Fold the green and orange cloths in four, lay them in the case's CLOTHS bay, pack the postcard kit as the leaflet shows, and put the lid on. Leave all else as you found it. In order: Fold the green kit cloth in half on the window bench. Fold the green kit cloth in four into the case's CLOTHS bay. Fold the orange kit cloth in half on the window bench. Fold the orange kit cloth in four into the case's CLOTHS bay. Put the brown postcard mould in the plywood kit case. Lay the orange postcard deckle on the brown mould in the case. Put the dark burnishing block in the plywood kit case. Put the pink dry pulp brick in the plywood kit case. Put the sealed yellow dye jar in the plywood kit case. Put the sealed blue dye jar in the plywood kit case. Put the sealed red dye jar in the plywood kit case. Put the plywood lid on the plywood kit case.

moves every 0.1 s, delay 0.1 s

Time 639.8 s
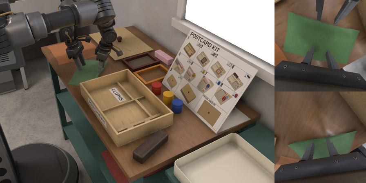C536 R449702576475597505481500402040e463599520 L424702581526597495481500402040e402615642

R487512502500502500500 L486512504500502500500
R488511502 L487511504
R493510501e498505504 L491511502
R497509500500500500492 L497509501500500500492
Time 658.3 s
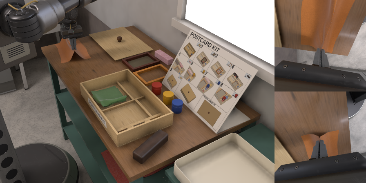C536 R407691614500600500409500458002e446596575 L384691664501600500409501458002e331590666

R478482468499505500500e498478498 L487482471499504500500
R478484467499505500500e496479499 L485484470500504500500
R478484467499504500500e497483499 L485484470500504500500
R477484467500504501500e495488500 L486484470500505501500
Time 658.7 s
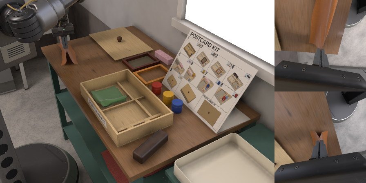C536 R399683601501600500407501464002e446588574 L379683652501600500407501463002e327584667

R478484468500504501500 L486484471499504501500
R478485467499504500500 L486484470499504500500
R479486470499504500500 L486485472499504500500
R486490481 L491490482
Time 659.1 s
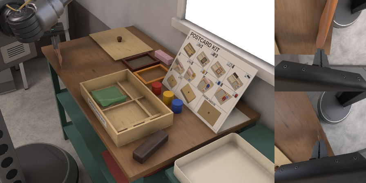C536 R390676588500600501405500469002e443583574 L373676640500600500405500469002e325579666

hold
hold
hold
hold
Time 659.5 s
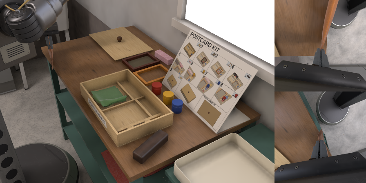C536 R386674583500600500404500471002e441581575 L370674635500600500404500471002e325577665

hold
R499500499
R499500499 L500500499
R499500499 L500500499
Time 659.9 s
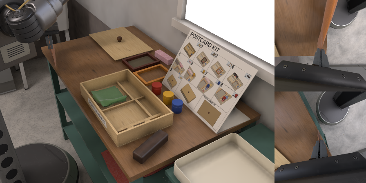C536 R386674583500600500404500471002e441581575 L370674635500600500404500471002e325577665

hold
hold
hold
hold
